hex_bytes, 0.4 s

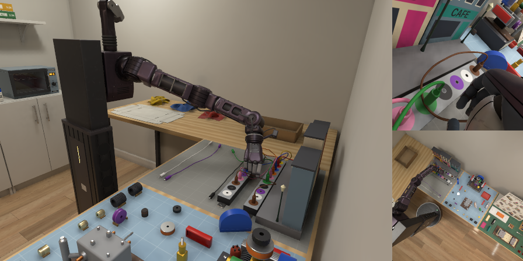R 233 445 751, 8 100 -2, -22 0 -98, 8, tips 15 25 90, 15 54 92, 6 37 63, -9 33 55, -18 33 50. Base. Camera 490, 1 35 94, 100 -3 0

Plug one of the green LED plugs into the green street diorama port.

7F77FB817800800800E77800800800800800800800800800800800800800800800800800800
